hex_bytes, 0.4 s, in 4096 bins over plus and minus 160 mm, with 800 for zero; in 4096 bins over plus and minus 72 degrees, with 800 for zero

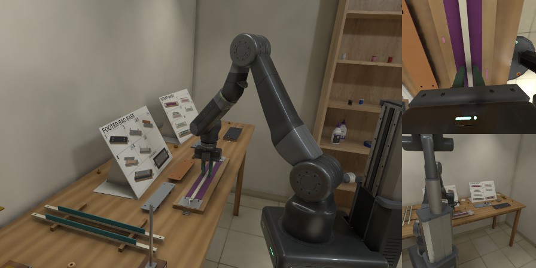R 57 536 1089, 0 100 0, 96 0 -28, 19. Base. Camera 571, 2 31 95, 100 -6 0

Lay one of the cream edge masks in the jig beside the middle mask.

7FD80373F800800800D3C800800800
